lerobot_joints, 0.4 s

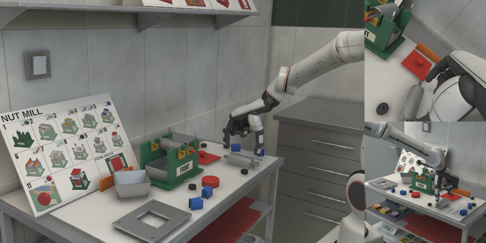R joints 26 -1 118 27 42 -73, 571 -136 84, 3 0 -100, 98 18 3, 66, tips 21 6 177, 21 126 178, 9 62 105, -14 57 94, -30 56 85. Torso joints 408. Base. Camera -190 907 530, 69 -67 -27, -69 -72 2
{"j1.pos": 25.7, "j2.pos": -0.9, "j3.pos": 117.8, "j4.pos": 26.9, "j5.pos": 42.3, "j6.pos": -72.9, "grip.pos": 49, "thumb_x.pos": 21.2, "thumb_y.pos": 6.4, "thumb_z.pos": 176.8, "index_x.pos": 21.2, "index_y.pos": 126.2, "index_z.pos": 178.0, "middle_x.pos": 9.0, "middle_y.pos": 61.7, "middle_z.pos": 105.4, "ring_x.pos": -13.8, "ring_y.pos": 57.1, "ring_z.pos": 93.9, "little_x.pos": -30.1, "little_y.pos": 55.6, "little_z.pos": 84.7, "t1.pos": 407.9, "forward.pos": 0.0, "left.pos": 0.0, "turn_left.pos": 0.0}

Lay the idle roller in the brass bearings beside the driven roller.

{"j1.pos": 25.7, "j2.pos": -0.7, "j3.pos": 118.1, "j4.pos": 27.7, "j5.pos": 41.9, "j6.pos": -73.4, "grip.pos": 48, "thumb_x.pos": 21.2, "thumb_y.pos": 5.8, "thumb_z.pos": 176.8, "index_x.pos": 21.3, "index_y.pos": 126.9, "index_z.pos": 178.0, "middle_x.pos": 9.0, "middle_y.pos": 61.7, "middle_z.pos": 104.7, "ring_x.pos": -13.9, "ring_y.pos": 57.1, "ring_z.pos": 94.0, "little_x.pos": -30.3, "little_y.pos": 55.5, "little_z.pos": 84.9, "t1.pos": 407.8, "forward.pos": -0.1, "left.pos": -0.3, "turn_left.pos": 0.0}
